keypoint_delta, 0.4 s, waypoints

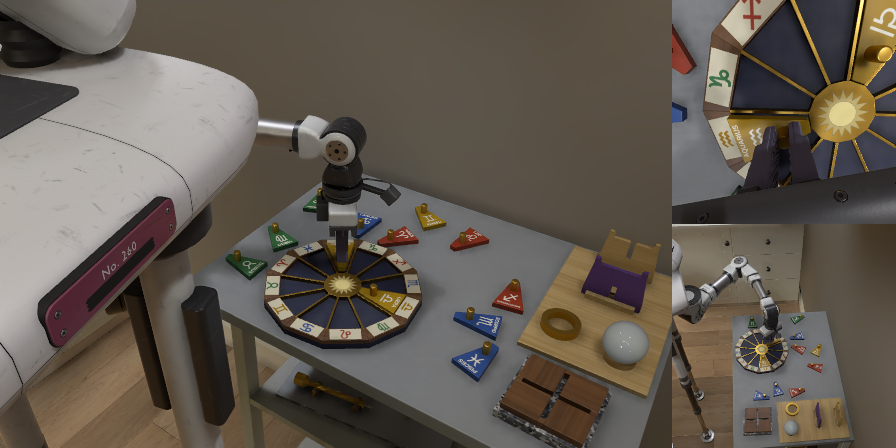R 15 687 911, 0 100 -1, 2 -1 -100, 11. Base. Camera 1609, 0 57 82, 100 -1 0

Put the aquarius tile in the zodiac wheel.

R500509499500501490500501512
